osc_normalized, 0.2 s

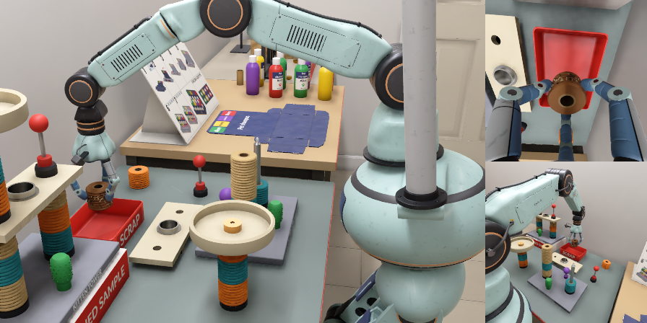R 611 175 122, 0 0 -100, 95 -30 0, 50, tips 0 -33 146, 29 16 146, -28 16 146. Base. Camera -96 1153 706, 31 -86 -40, -94 -34 0

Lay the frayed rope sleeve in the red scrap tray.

[0.007, 0.008, -0.113, 0.000, 0.000, 0.000, 0.50, 0.000, 0.000, 0.000, 0.000, 0.000, 0.000, 0.000, 0.000, 0.000, 0.000, 0.000, 0.000]
